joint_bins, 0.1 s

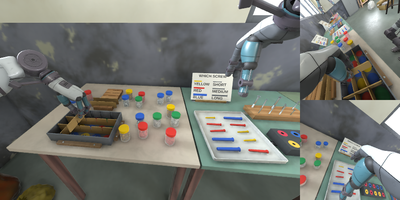R joints 138 47 -73 121 75 -97 70, 670 -116 306, 0 0 -100, 100 0 0, 119, tips 21 -14 152, 30 130 154, 6 130 155. L joints -26 88 66 109 122 -74 -61, 563 480 98, 2 1 -100, -26 96 0, 0, tips 20 -48 153, 33 -66 155, 9 -68 154. Torso joints 287. Camera 260 29 456, 79 27 -55, 32 -95 0

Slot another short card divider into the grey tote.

128 128 128 128 128 128 128 255 128 128 128 128 128 128 128 128 128 128 127 127 129 127 129 128 0 128 128 128 128 128 128 128 128 128 128
